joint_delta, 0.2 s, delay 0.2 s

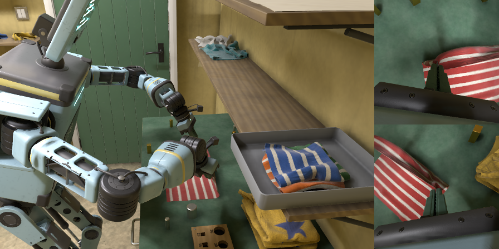R joints 94 39 -83 93 -107 55 5, 593 -131 911, 35 39 -85, 75 -66 1, 2. L joints 95 37 -87 97 -124 64 45, 590 140 897, 45 -17 -88, -36 -93 0, 3. Torso joints 453. Base. Camera 411 -1012 1600, 10 88 -47, 99 -12 0

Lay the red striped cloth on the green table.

R495524485573500536493498 L492516496555512547531503 B500500500
